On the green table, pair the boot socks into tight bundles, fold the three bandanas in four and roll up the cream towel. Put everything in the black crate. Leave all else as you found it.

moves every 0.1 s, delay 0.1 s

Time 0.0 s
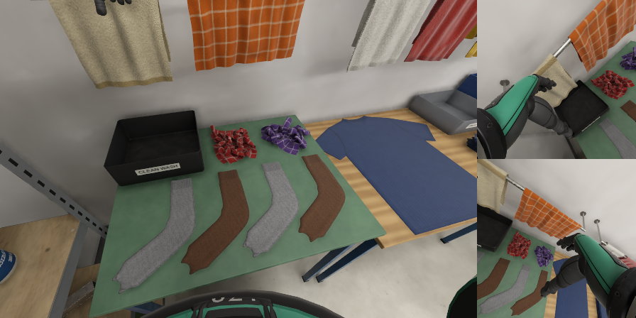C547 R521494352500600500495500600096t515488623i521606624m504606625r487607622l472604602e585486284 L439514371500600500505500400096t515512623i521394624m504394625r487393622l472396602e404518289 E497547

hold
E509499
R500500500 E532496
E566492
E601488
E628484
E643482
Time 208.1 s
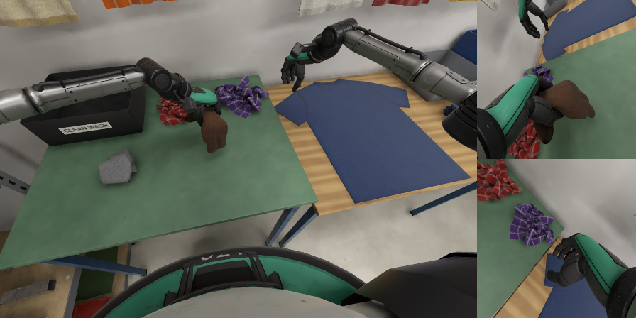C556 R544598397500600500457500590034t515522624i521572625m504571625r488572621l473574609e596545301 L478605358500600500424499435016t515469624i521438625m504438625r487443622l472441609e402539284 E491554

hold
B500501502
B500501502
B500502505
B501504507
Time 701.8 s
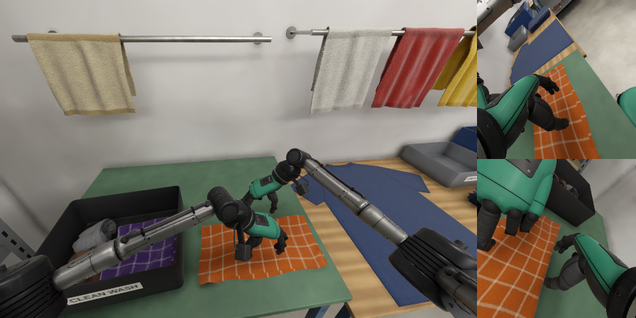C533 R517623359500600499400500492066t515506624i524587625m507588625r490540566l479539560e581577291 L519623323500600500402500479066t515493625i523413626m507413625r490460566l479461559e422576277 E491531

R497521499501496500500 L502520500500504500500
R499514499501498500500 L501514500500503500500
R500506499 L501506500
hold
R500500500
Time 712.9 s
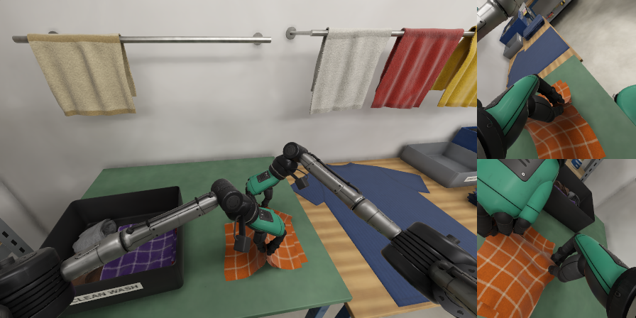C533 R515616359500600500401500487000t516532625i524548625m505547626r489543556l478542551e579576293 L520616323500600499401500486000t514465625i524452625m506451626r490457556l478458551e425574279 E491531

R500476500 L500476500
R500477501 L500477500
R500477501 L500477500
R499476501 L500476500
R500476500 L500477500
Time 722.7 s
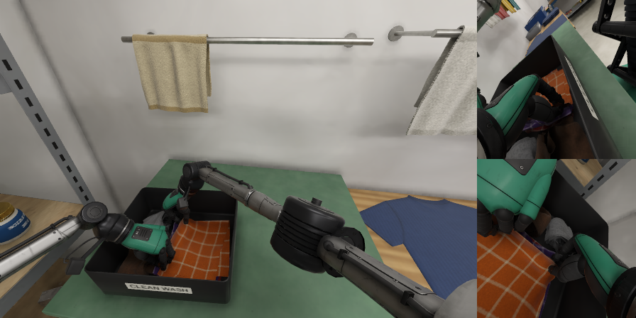C533 R451630354514599499401514507001t516533625i523549625m506549625r490542557l478541552e528565299 L449630319514599500401514498000t514464624i524451625m506450626r490457557l478459551e387572246 E491531

R497499500t498489500i500516499m500516500e496493501 L497499500t500511501i500482500m500485500r500502506l500501504
R497499500t499494500i500509499m500507500r500500502e496494501 L497499501i500491500m500493500r500501503l500500502
R496499499t500498500m500502500l500500502e495496500 L497499500t500502500m500498500r500500502l500500502
R497499500r500500502e495496500 L497499500
R497499500t500501500r500500502e495496500 L497499500l501501502
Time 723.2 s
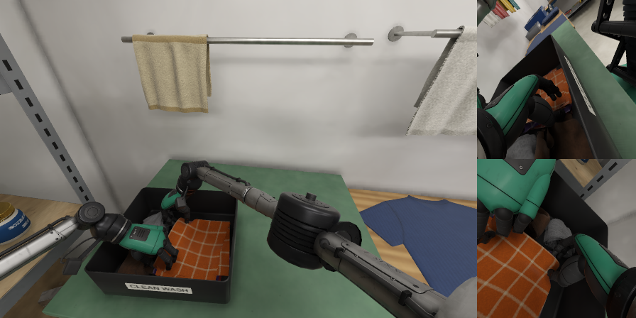C533 R450630355514599499401514507029t515524624i524568625m506569625r490541564l479539559e525562299 L448630319514599500401514498028t515475624i524431626m507431625r490460565l478460557e387572246 E491531

R497499500e495496499 L497499500l501500502
R497499500e494496499 L497499500
R497498500e494495499 L497498500
R496496500e493494499 L495496500
R494492500e492493499 L494492501
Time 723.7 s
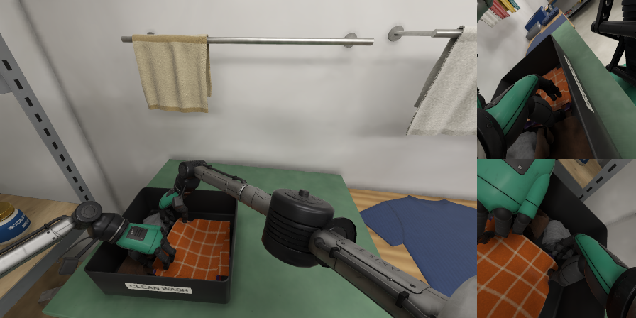C533 R448629355514599499401514507028t515525624i524568625m506569625r490541566l479539560e523560298 L446630319514599500401514498028t515475624i524432626m507431625r490460566l479461560e386571245 E491531

R492490500e490491498 L493490501
R492489500 L493489500
R493489501 L493490500
R493488501 L493488500
R495482501500500502500 L495482500500500502500
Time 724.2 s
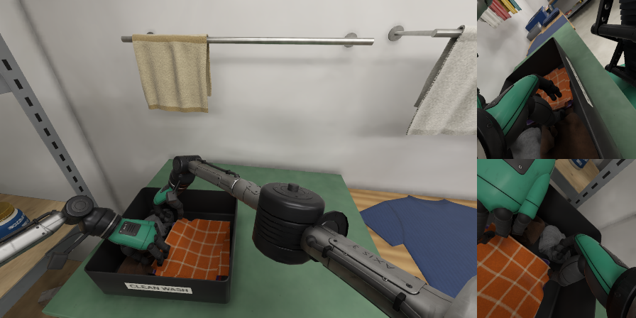C533 R445625355514599499401514507028t515525624i524568625m506569625r490541566l479539560e518556297 L443625319514599500401514498028t515475624i524432626m507431625r490460566l479461560e385569245 E491531

R498475500500500504500e529496517 L498475500500500504500
R503468500501500506500e542496523 L503468500500500506500
R507466498500500507500e542492520 L507465500499500507500
R510463498500500508500e541492516 L510463500500500508500
R512466498500500507500e536492512 L511466499500500507500
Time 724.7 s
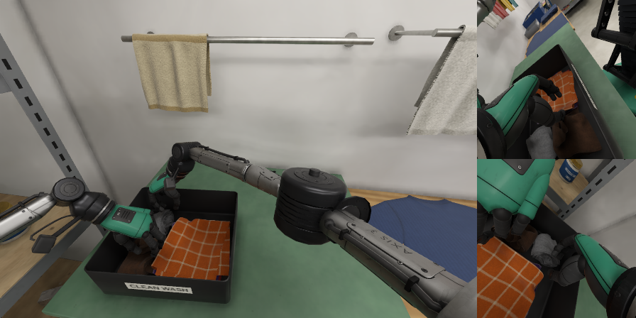C533 R444612355507600500400507507028t515525624i524568625m506569625r490541566l479539560e529552303 L442612319506600500400506498028t515475624i524432626m507431625r490460566l479461560e382564245 E491531

R508478499 L508478499500500505500
R503491499 L503491499
R500500499
hold
hold
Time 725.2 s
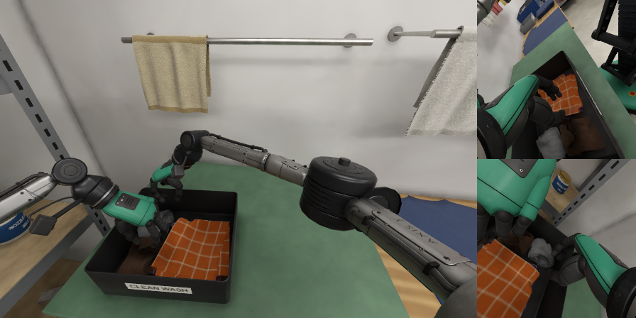C533 R447603355500600500400500507028t515525624i524568625m506569625r490541566l479539560e539550307 L445603319499600500400499498028t515475624i524432626m507431625r490460566l479461560e383561249 E491531

hold
R500500500500500501500
R500500500
hold
Re500496502
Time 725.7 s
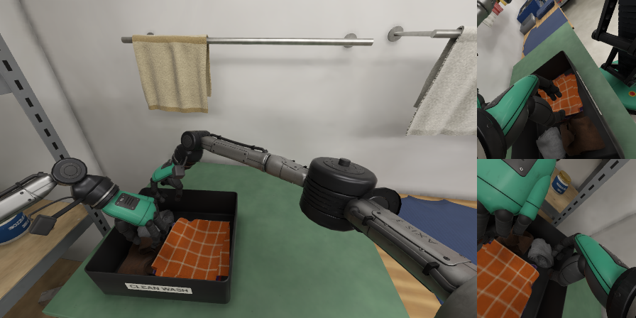C533 R447603355500600500400500507028t515525624i524568625m506569625r490541566l479539560e539551307 L445603319499600500400499498028t515475624i524432626m507431625r490460566l479461560e383561249 E491531

Re500490503
R500499500e500484503
Re499482503
Re499482502
R501499501t500497500i500503500m500503500e500483501 L501500500t500503500i500497499m500498500
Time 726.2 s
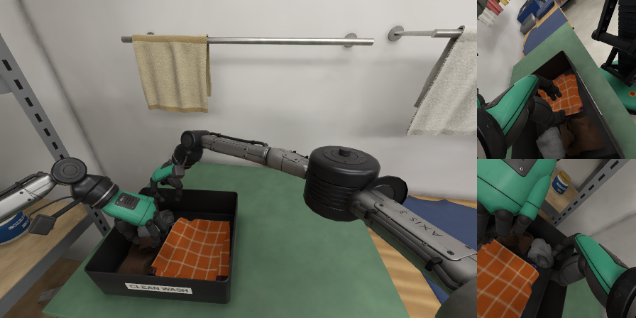C533 R447603355500600500400500507028t515525624i524568625m506569625r490541566l479539560e539545308 L445603319499600500400499498028t515475624i524432626m507431625r490460566l479461560e383561248 E491531

R506494503500503501500t500491500i500509500m500509500e507486503 L502496502500497499500t500508500i500492499m500492500
R511490504500506503500t500486500i500514500m500514500e519488504 L503491504500493499500t500513500i500487500m500487500
R518483507501510505500t500483500i500517500m500517500 L504485506500489499500t500517500i500484500m500484500
R523480508502513507500t500487500 L505482507500486499500t500514500i500487500m500487500
R526476510502515508500i500507500 L505480508501483498500e495491496
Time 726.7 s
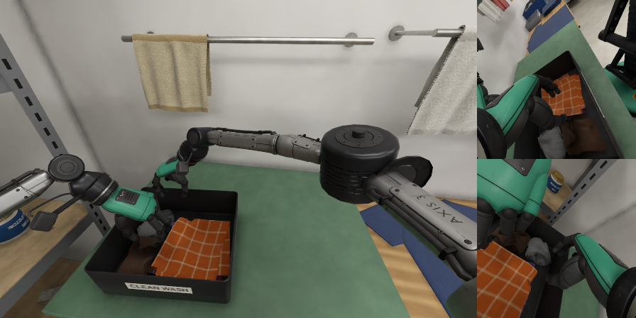C533 R451599356497600501401496514055t515512624i524582625m506583625r490541566l479539560e546537309 L446600320500600500401500489053t515487624i524419626m507419625r490460566l479461560e382560248 E491531

R527475510502515509500 L505479509501482497500e495490496
R526475510502515509500 L504478510501482496500
R525476508503515509500 L503478511502482495500
R522477507504513510500 L503479510502482495500
R520478505505511511500 L503480510503482494500
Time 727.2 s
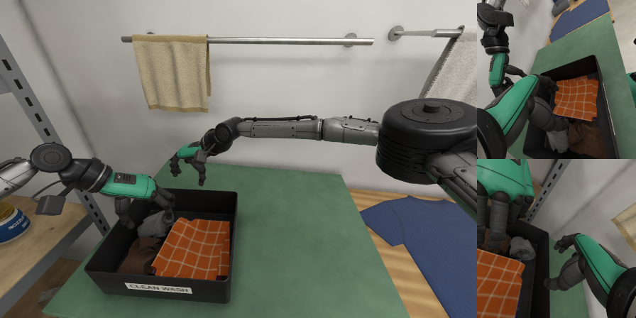C533 R463587362483598508410481539069t515505624i524589625m506589625r490541566l479539560e565527308 L448589326505600502409506460069t515496624i524411625m507411625r490460566l479461560e380557247 E491531

R518481503505510512500 L501482510504482494500
R516483501505509512500 L500484509504483493500
R513486500505507512500 L498485509505484492500
R511488500505507511500 L496486509506484492500
R511490501506507511500 L495488509507485492500
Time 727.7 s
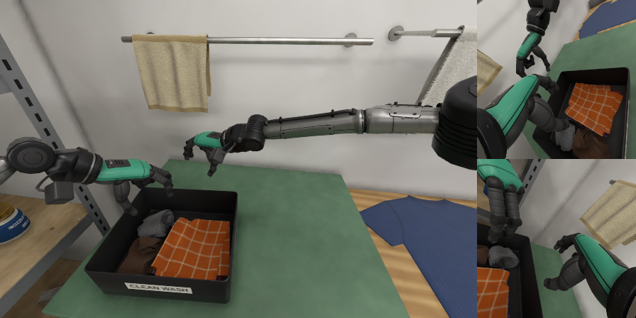C533 R471577364466591522424459551069t515505624i524589625m506589625r490541566l479539560e579520304 L449580331515598511426519435069t515496624i524411625m507411625r490460566l479461560e378554242 E491531

R511489501507507511500 L494489509508485492500
R511490501508506511500 L494490509509485492500
R510490501508506511500 L493490508509485492500
R509491501508506511500 L492490508509486491500
R508492501508506511500 L492490508510487491500
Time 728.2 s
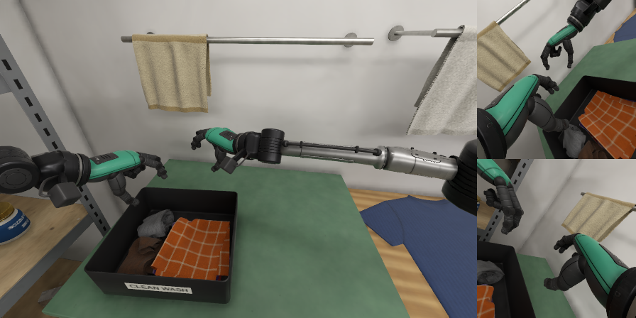C533 R476571365452580536440440553069t515505624i524589625m506589625r490541566l479539560e591541300 L446574336523593530450537422069t515496624i524411625m507411625r490460566l479461560e375552235 E491531

R506492500509506511500 L492490509511487491500
R506492500510506511500 L492490509512488492500
R505492500510506511500 L491490510512488492500
R503492499510506511500 L491490510513489492500
R501492499511506511500 L492489511514491492500
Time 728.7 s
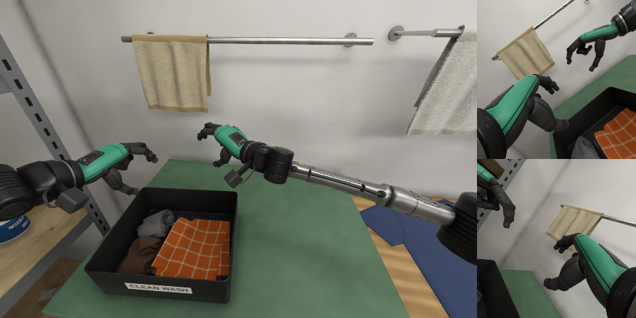C533 R479566366443563553458423547069t515505624i524589625m506589625r490541566l479539560e594561293 L442569342527581552474558423069t515496624i524411625m507411625r490460566l479461560e374552228 E491531

R499491499511506510500e486540485 L492489512516492492500
R497491499512507509500e482538485 L491489513517493493500
R496491499513507509500 L490489513517494494500
R494493499513508508500 L490490512518494495500
R493494499513508507500 L490491512518495496500
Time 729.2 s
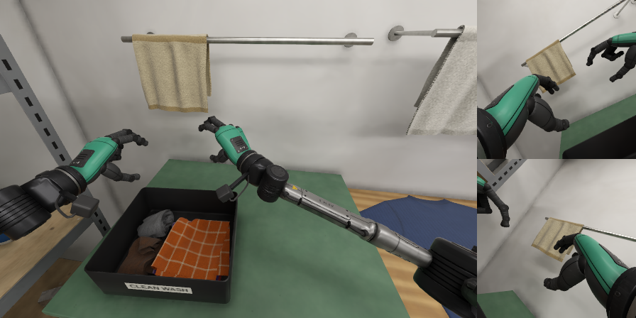C533 R479560365441541569477409534069t515505624i524589625m506589625r490541566l479539560e587580285 L438562348529560575492579439069t515496624i524411625m507411625r490460566l479461560e379566226 E491531

R491493499513508507500 L489492512519496497500
R491494499513508506500e460531479 L489492512519497497500
R490495499513508506500e463523483 L490494512519497498500
R489495499513509505500 L490494512519498498500
R488495498513509504500 L491494511519498499500
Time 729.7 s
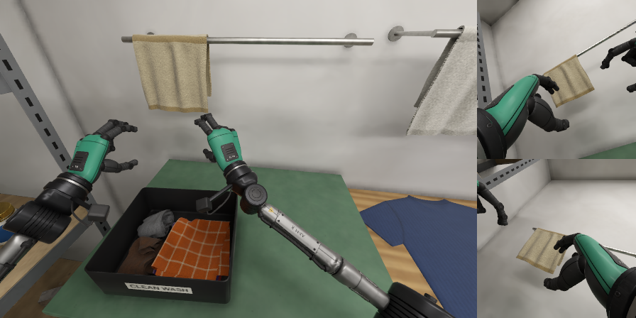C533 R476556366448518584491402515069t515505624i524589625m506589625r490541566l479539560e570596276 L432557355526532591500594467069t515496624i524411625m507411625r490460566l479461560e397591227 E491531

R488494498513508504500 L491494511519499499500
R487495499513508504500 L491495511519500500500e545519523
R487496499513508503500 L490496511519500501500
R488496499511507502500 L491496510517501501500
R489497498509506502500 L493496508515501501500
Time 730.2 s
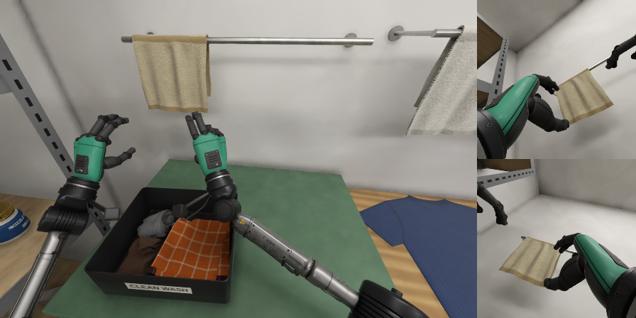C533 R470553365461495592499400494069t515505624i524589625m506589625r490541566l479539560e560596278 L427554361525500597501600499069t515496624i524411625m507411625r490460566l479461560e420603236 E491531

R491498498507504502500 L495496506511501501500
R494498499505503501500 L497498504508500500500
L498498502
R499499500501501500500 L500499500502500500500
L500499499
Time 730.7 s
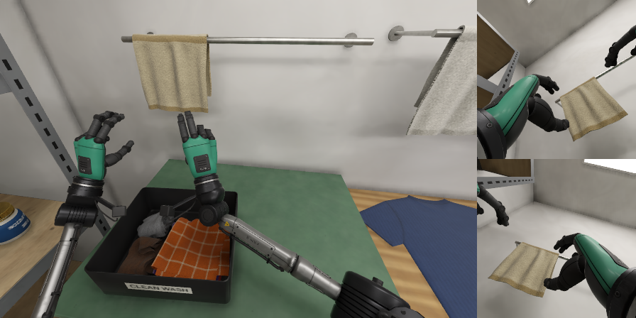C533 R466551365467483593501402483069t515505624i524589625m506589625r490541566l479539560e555595281 L425552363526483595500598517069t515496624i524411625m507411625r490460566l479461560e426603244 E491531

hold
hold
hold
B501501500
B505507494
R500500500 B514519483
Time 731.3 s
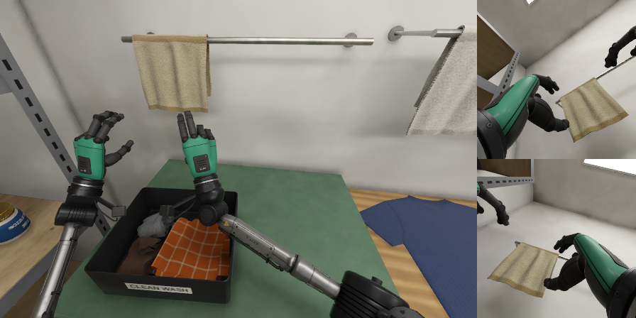C533 R466551365468483593501402482069t515505624i524589625m506589625r490541566l479539560e554595281 L425551363527483595499598518069t515496624i524411625m507411625r490460566l479461560e426603244 E491531

B524532470
B531541462
B534545458
B533544460
B528537466
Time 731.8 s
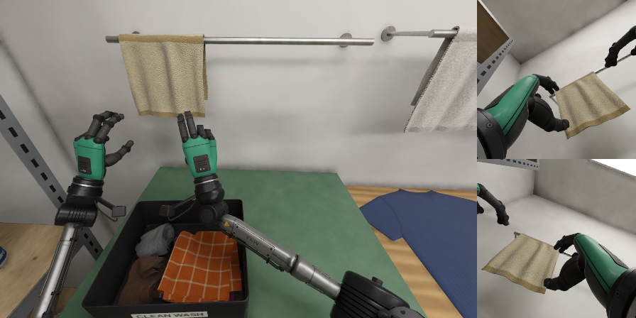C533 R467552365467483593500402483069t515505624i524589625m506589625r490541566l479539560e558595280 L425552363526483595500598518069t515496624i524411625m507411625r490460566l479461560e429603242 E491531

B519525476
B509512488
hold
hold
L502498498
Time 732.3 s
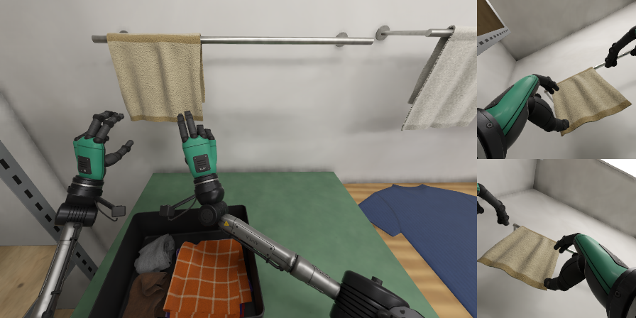C533 R466551365468483593501402482069t515505624i524589625m506589625r490541566l479539560e554595281 L425552363527483595499598518069t515496624i524411625m507411625r490460566l479461560e426603244 E491531

hold
hold
hold
hold
hold
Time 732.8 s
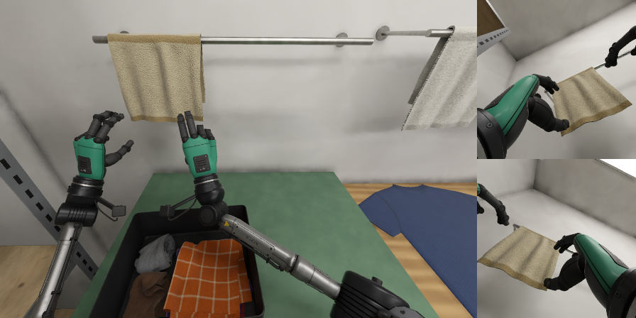C533 R466552365468483593500402482069t515505624i524589625m506589625r490541566l479539560e555595281 L425552363526483595500598518069t515496624i524411625m507411625r490460566l479461560e426603244 E491531

B502500499
B509500496
B515499494
B515499494
B509500496
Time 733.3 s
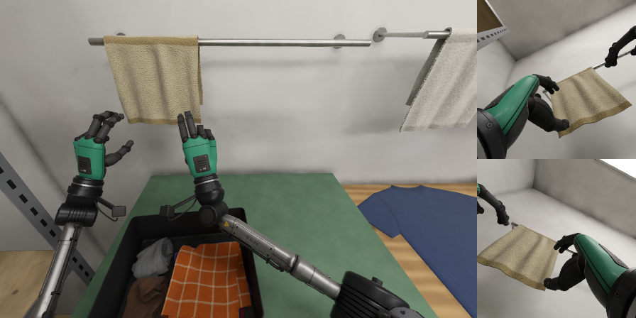C533 R466551365468483593500402482069t515505624i524589625m506589625r490541566l479539560e555595281 L425551363526483595500598518069t515496624i524411625m507411625r490460566l479461560e426603244 E491531

hold
hold
hold
hold
hold
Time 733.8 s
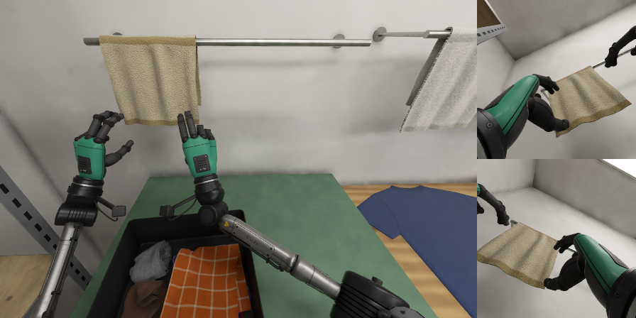C533 R466551365468483593500402482069t515505624i524589625m506589625r490541566l479539560e555595282 L425551364526482595500598518069t515496624i524411625m507411625r490460566l479461560e426603246 E491531

hold
hold
hold
R498499502502501500500t500498500i500501500m500502500 L498499502502499500500t500501500i500498500m500498500
R496499509505501501500t500493500i500507500m500507500 L496499508505498500500t500507500i500492500m500493500e501496511
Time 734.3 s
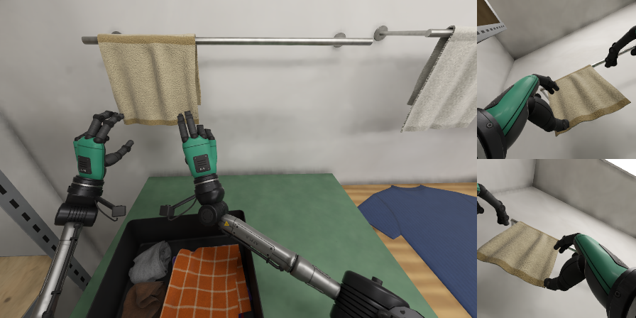C533 R466551365468483593500402482069t515505624i524589625m506589625r490541566l479539560e555595281 L425552363526483595499598518070t515496624i524411625m507411625r490460566l479461560e426603245 E491531

R493499516507502501500t500493500i500507500m500508500 L493499515507497500500t500507500m500493500e500492519
R491499521509502501500 L491499520509497499500e499488524
R490498524509502501500t500498500m500502500 L490499523509496499500e499484530
R491498526508501501500 L491499525508497499500e497480532
R494498527506501501500 L494498527505498500500e495478531
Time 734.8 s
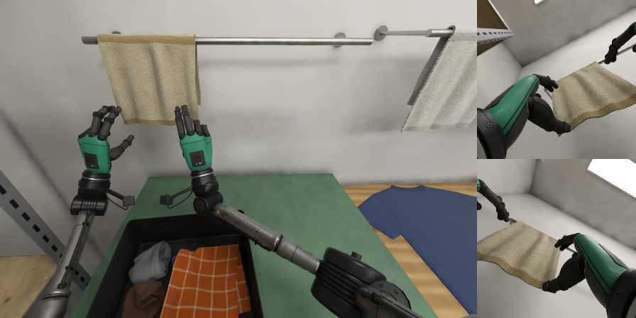C533 R462550374471470591502405469084t515497624i524596625m506597625r490541566l479539560e547588288 L421551372521469593499595531084t515503624i524404625m507404625r490460566l479461560e426598254 E491531

R497499527 L495498527503499500500e496476530
R498499524501500500500 L497499525m500499500
R500499521e485478511 L499499522501500500500
R501499516e489482509 L501499517
R502499511500501499500e492488507 L501499511
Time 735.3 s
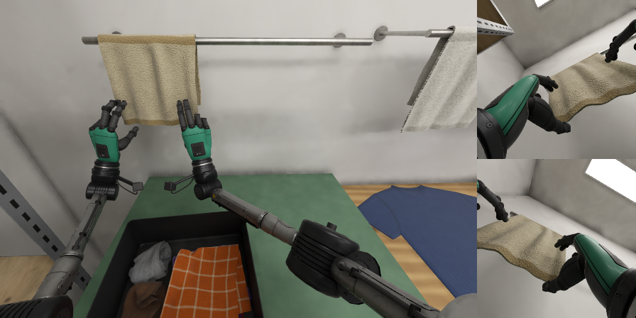C533 R461550386471465589502407464085t515497624i524596625m506597625r490541566l479539560e536576295 L419550384520465591499593536085t515503624i524404625m507403625r490460566l479461560e425586269 E491531

R501499505 L500500506
hold
R500499500500500500500 L500499500
hold
hold
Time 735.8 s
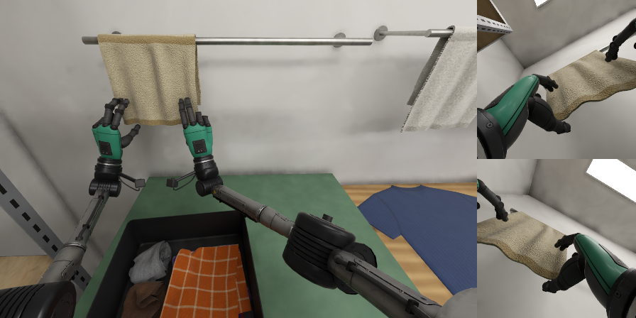C533 R461550388471465589501407464085t515497624i524596625m506597625r490541566l479539560e534573297 L419550387520465591499593536085t515503624i524404625m507403625r490460566l479461560e425582273 E491531

hold
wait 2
Re501495504
Re503490507
Re503488509
Re502487508
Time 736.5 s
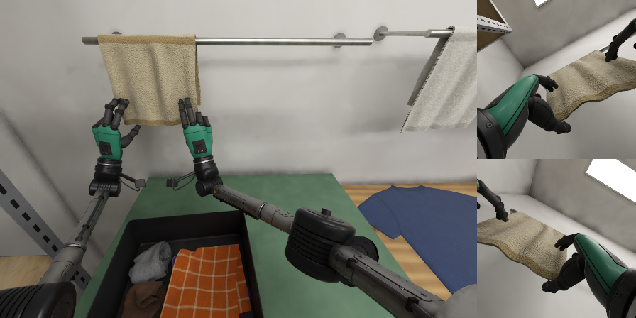C533 R461550388471465589502407464085t515497624i524596625m506597625r490541566l479539560e534571298 L419550387520465591499593536085t515503624i524404625m507403625r490460566l479461560e425583273 E491531

Re502486508
Re501485507
Re499486507
R500499500e498485506
Re497485506
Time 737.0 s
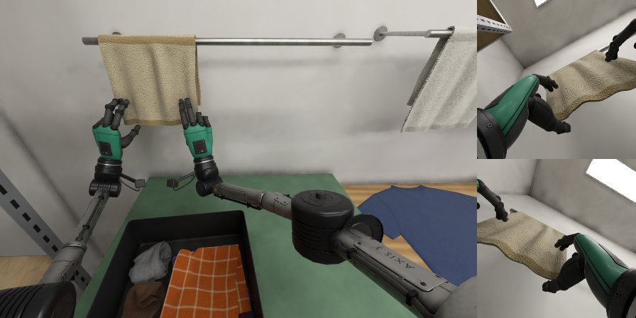C533 R461550388471465589501407464085t515497624i524596625m506597625r490541566l479539560e535564302 L419550387520465591499593536085t515503624i524404625m507403625r490460566l479461560e425582273 E491531

Re496485505
Re495486504
R500499500t500504500i500496500m500496500e495488503 Lt500496500i500505500m500504500
R500499501t500505500i500495500m500495500 L500498500t500495500i500506500m500505500
R500499501500501501500t500505500i500495500m500495500 Lt500495500i500506500m500505500
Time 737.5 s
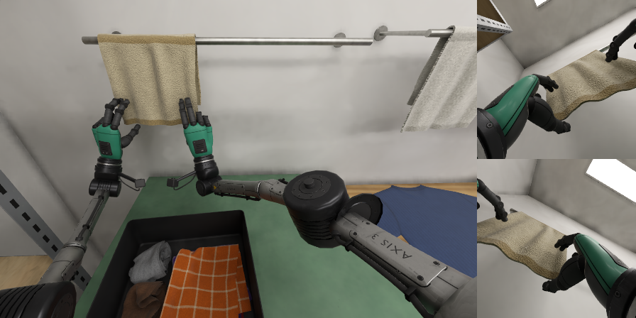C533 R461550388471465589501407464080t515499624i524594625m506595625r490541566l479539560e533557304 L419550387520465591499593536080t515501624i524406625m507405625r490460566l479461560e425583273 E491531

R500498501t500505500i500495500m500495500 L500497501t500495500i500506500m500505500
Rt500505500i500495500m500495500 Lt500495500i500506500m500505500
R500497501t500505500i500495500m500495500 L500497501t500495500i500506500m500505500
R500497501t500505500i500495500m500495500 L500497500501499500500t500495500i500506500m500505500
R500496500t500505500i500495500m500495500 L500496500t500495500i500506500m500505500
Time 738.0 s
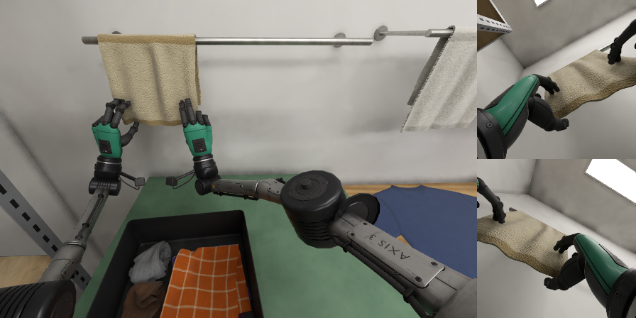C533 R461549389472465589502407464065t515507624i524586625m506587625r490541566l479539560e532556303 L419549387520465591499593536064t515493624i524416625m507413625r490460566l479461560e425582273 E491531

R500496500t500505500i500495500m500495500 L500497500t500495500i500505500m500505500
R501496501t500505500i500495500m500495500 L500496501t500496500i500505500m500505500
R500497501501500500500t500504500i500495500m500495500 Lt500496500i500505500m500505500
R500498500t500504500i500495500m500495500 L501498501t500496500i500505500m500505500
R500499500t500504500i500495500m500495500 Lt500496500i500505500m500505500
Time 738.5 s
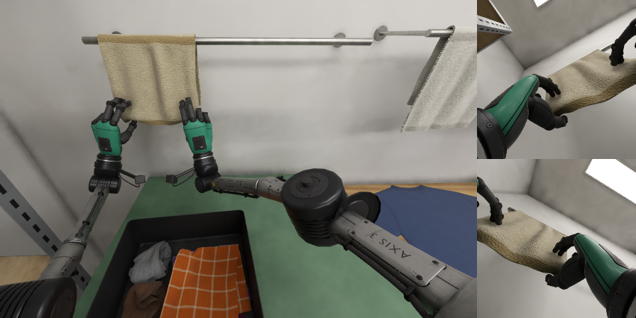C533 R461548389472464589502407463050t515513624i524578625m506579625r490541566l479539560e532556304 L419548388519464591498593537049t515487624i524424625m507421625r490460566l479461560e425581274 E491531

Rt500504500i500495500m500495500 Lt500496500i500505500m500505500
R500500501t500504500i500495500m500495500 L500500500501500500500t500496500i500505500m500505500
R500502500t500504500i500495500m500495500 L500502501t500496500i500505500m500505500
R500503500t500504500i500495500m500495500 L500502501t500496500i500505500m500505500
R500503501501500500500t500504500i500495500m500495500 L500503501t500495500i500505500m500505500
